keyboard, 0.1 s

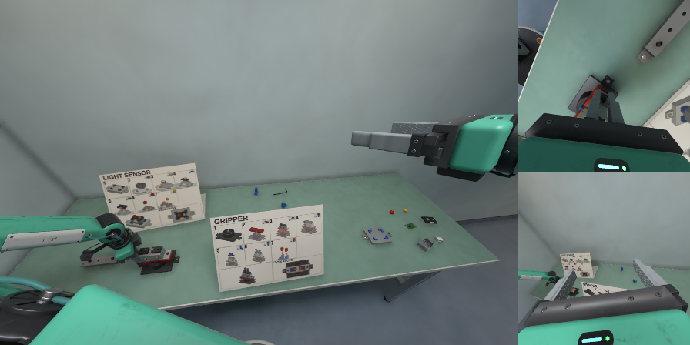R 201 130 256, -51 32 80, 86 11 51, 110. L -485 701 317, 0 100 0, -54 0 84, 14. Base. Head 15 40. Camera 1636, 0 64 77, 100 0 0

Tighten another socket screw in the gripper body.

L> a1 w2 e12 x14
